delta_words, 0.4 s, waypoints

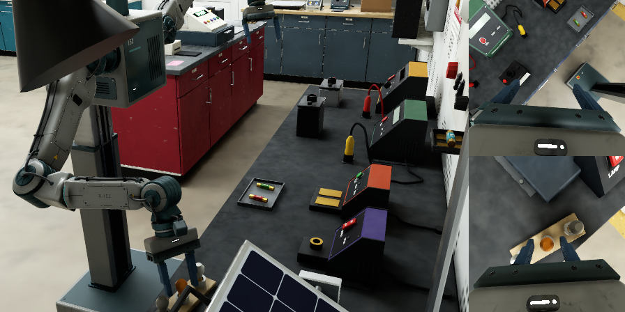R -119 696 820, 19 93 -32, -84 -1 -54, 52. L 113 348 1830, 20 90 -39, -95 8 -31, 110. Camera 1611, 0 42 91, 100 0 0

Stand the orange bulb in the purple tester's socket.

R right 0 tipaway 0 close 31 L left 1
